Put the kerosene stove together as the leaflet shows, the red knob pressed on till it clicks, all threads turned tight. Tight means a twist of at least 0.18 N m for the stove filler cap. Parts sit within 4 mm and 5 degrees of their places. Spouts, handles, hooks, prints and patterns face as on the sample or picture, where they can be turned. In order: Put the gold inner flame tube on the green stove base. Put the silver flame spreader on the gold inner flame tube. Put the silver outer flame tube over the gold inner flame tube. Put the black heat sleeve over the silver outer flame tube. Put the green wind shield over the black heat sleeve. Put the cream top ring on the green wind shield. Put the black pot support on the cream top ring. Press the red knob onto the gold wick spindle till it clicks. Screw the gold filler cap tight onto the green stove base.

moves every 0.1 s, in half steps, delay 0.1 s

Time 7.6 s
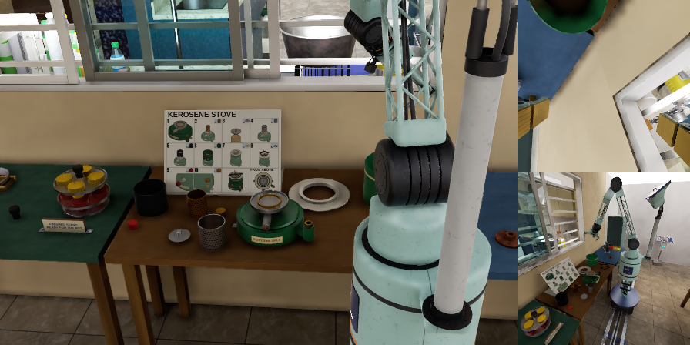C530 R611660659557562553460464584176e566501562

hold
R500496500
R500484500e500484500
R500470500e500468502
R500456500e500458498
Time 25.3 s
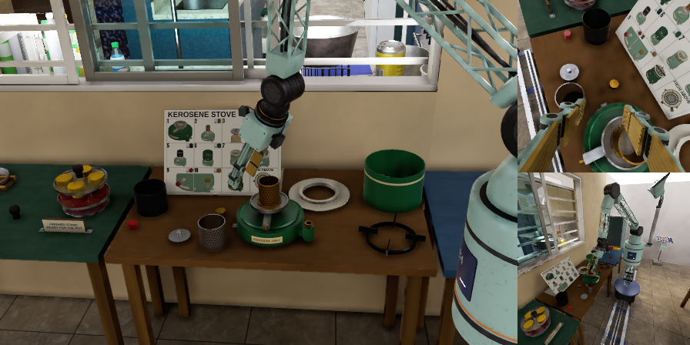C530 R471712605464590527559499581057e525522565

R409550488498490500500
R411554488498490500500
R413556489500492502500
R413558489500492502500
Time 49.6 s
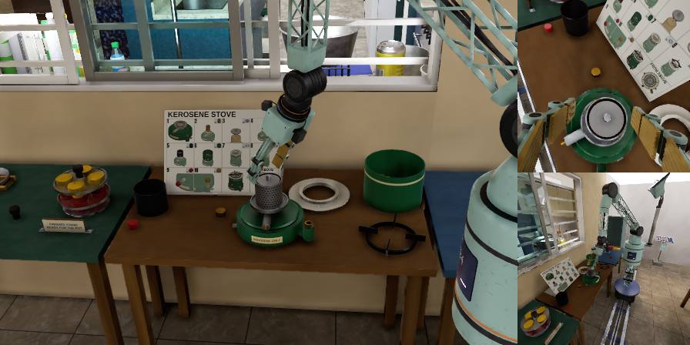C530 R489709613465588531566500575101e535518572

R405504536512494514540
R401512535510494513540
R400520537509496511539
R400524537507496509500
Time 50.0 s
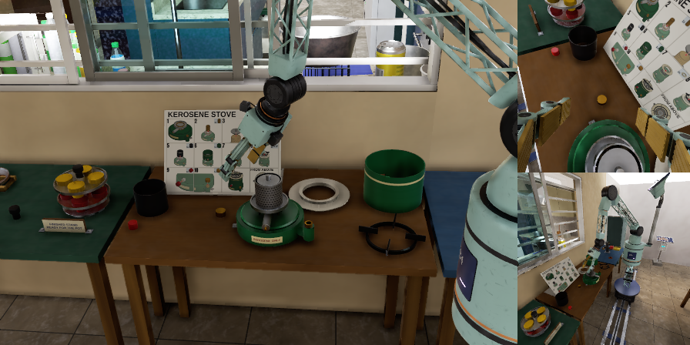C530 R468711620457583535563500577133e526526573

R401528533505494507500
R403528534
R403528536501496504500
R401530533500494502500
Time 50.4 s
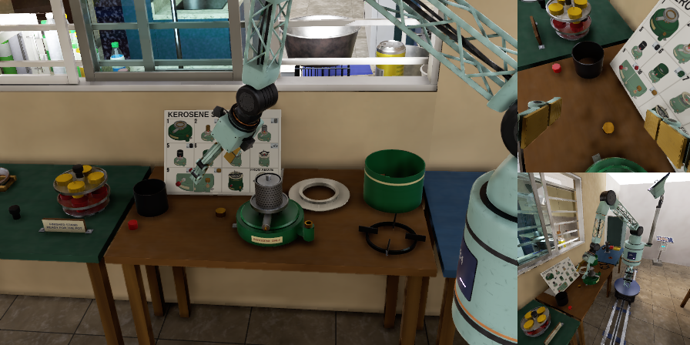C530 R447717628455582535561500579144e518537573

R403528534498494498500
R401524531497496496500
R401522531495496493500
R401520529495496493500
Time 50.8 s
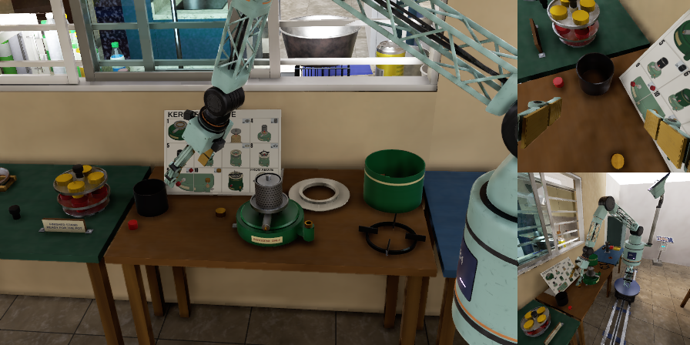C530 R425723635458586530558500581144e510549574

R404518528495496491500
R418518524495496493500
R437518520497498496500
R458516513498498500500
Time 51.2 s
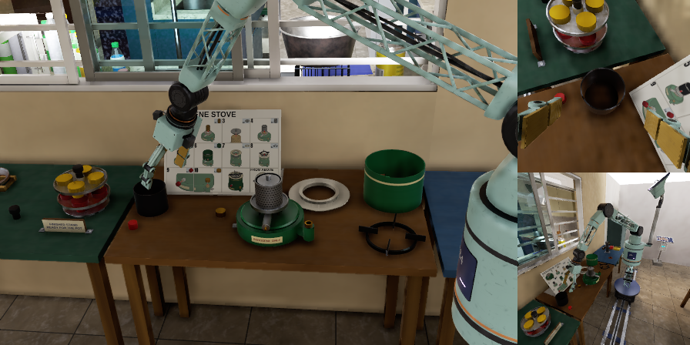C530 R408726641464590525556500583144e503563575

R477512505
R494508501502500502500
R498504500
hold
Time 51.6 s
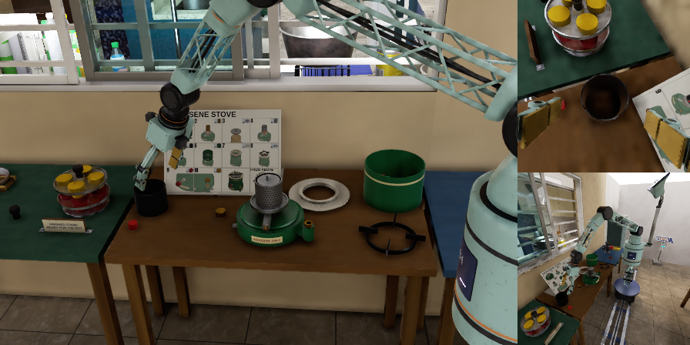C530 R405728641464590524556500583144e502566575

hold
hold
R498504502
R495514505
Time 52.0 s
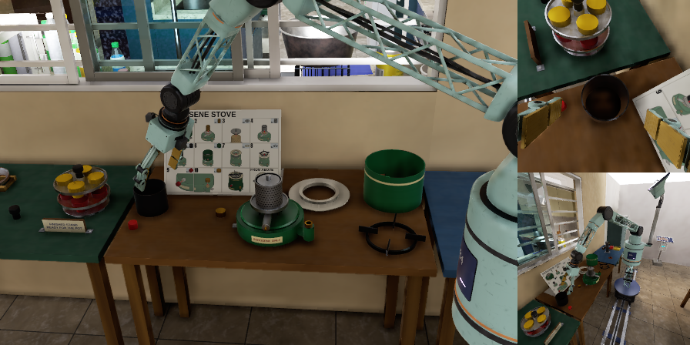C530 R404728641464590525556500583144e502566575

R489530511
R482542516
R478554517
R475560519
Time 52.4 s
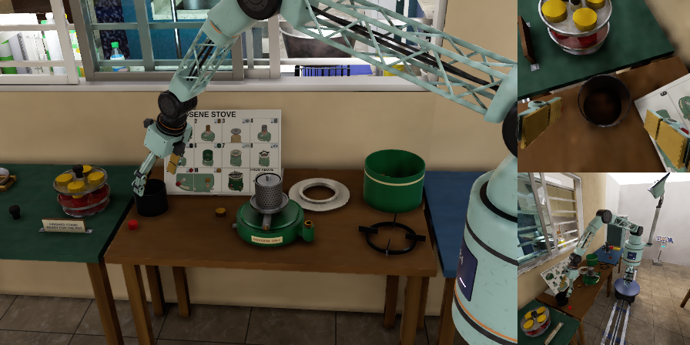C530 R401737644465590524556500583144e499577577

R476560517
R478556515
R482544512
R487532510
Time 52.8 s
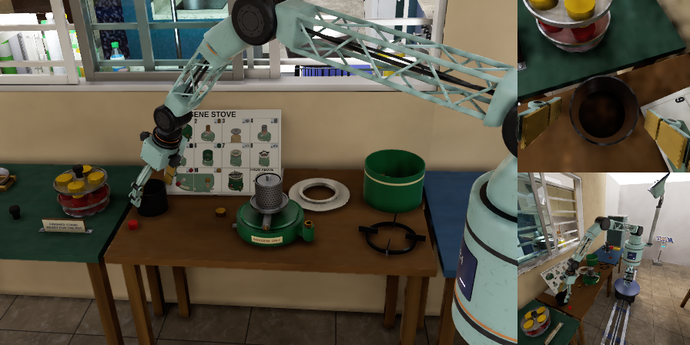C530 R396749648465590524556500583144e497591579

R491518505
R496508501
hold
hold
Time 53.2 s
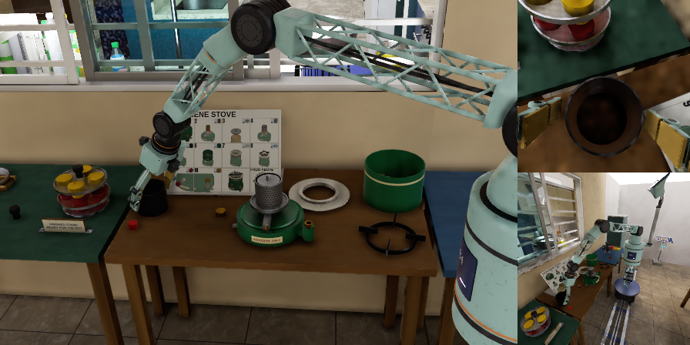C530 R395752648464590524556500583144e496594580

hold
R500500500500500500460
hold
hold
hold
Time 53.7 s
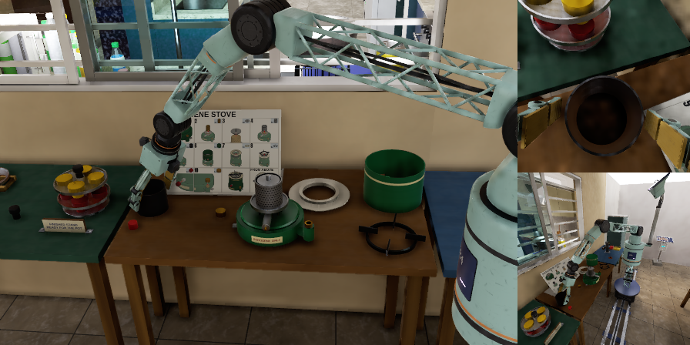C530 R395752648464590525556500583138e496594580

hold
hold
hold
hold
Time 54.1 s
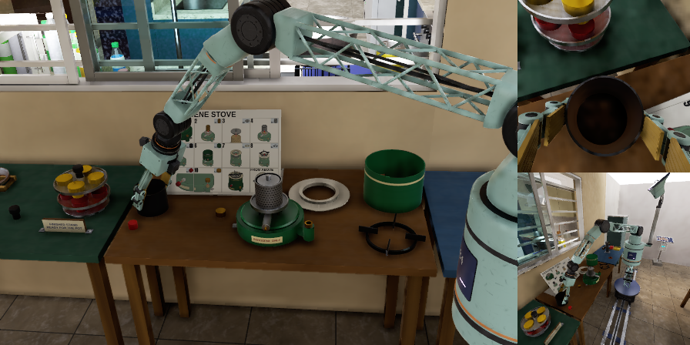C530 R395752648464590524556500583108e496594580

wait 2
R500496502
R500488500
R504474499
R510458497
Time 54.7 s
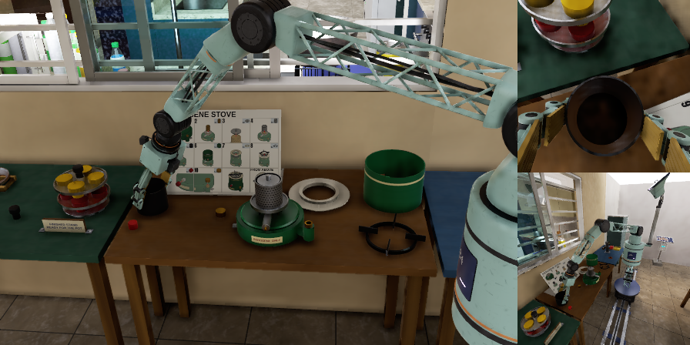C530 R395749648464590525556500583108e497591579

R527444493496502497500
R546436486495502493500
R563432482495502491500
R575432480493502489500
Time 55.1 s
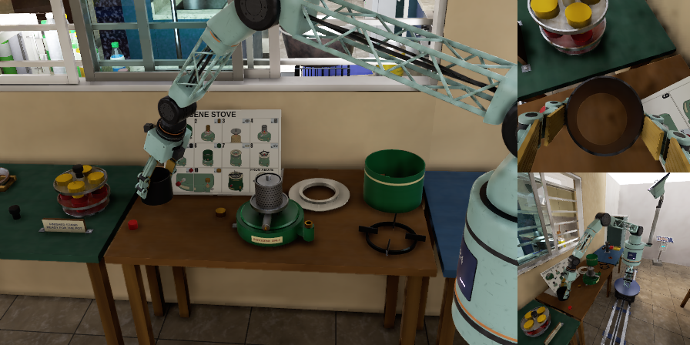C530 R404736646465591524557500582108e501574578

R584432477491504489500
R586434475491504489500
R586436473493504489500
R586438473493502489500
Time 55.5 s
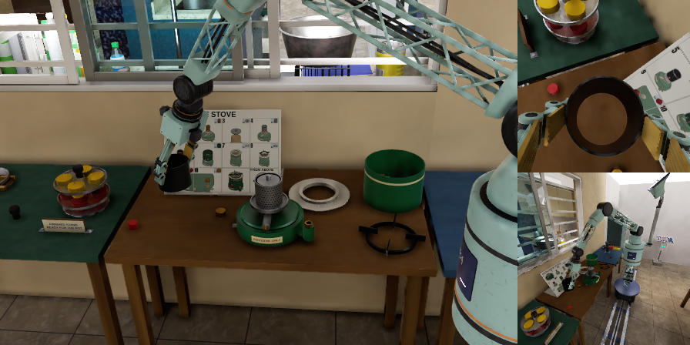C530 R423721640470593522559500581108e510553576

R588440471493502491500
R588442471493504491500
R588444471
R591444469495504493500
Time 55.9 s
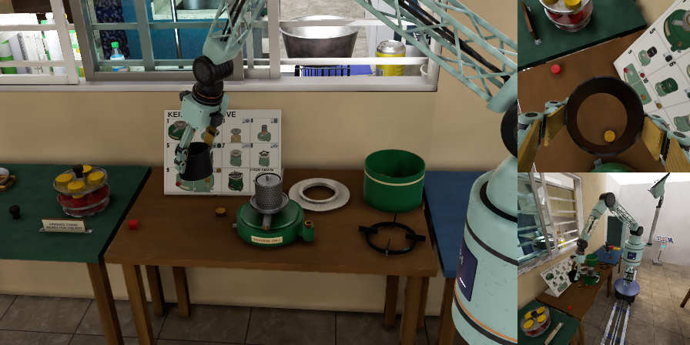C530 R442708634473594521561500579108e520534573

R591448468
R593452466497504496500
R593456466498506498500
R595458464500504498500
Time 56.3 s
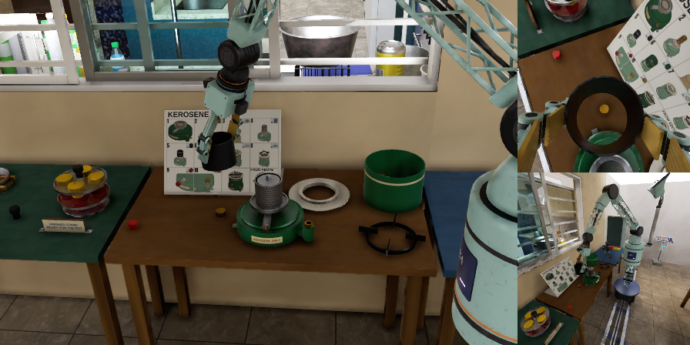C530 R462697627473594521564501577108e532517569

R596462460502504500500
R596468460502504502500
R596474462503506504500
R591482466503504504500
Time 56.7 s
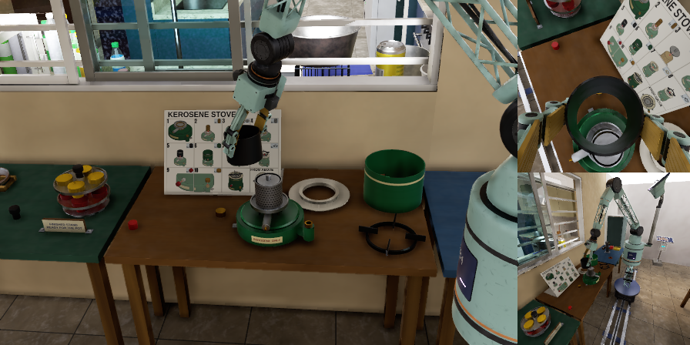C530 R482690618470592526566500575108e544504564

R574492471504504503500
R553500481504504503500
R530506490
R512506498
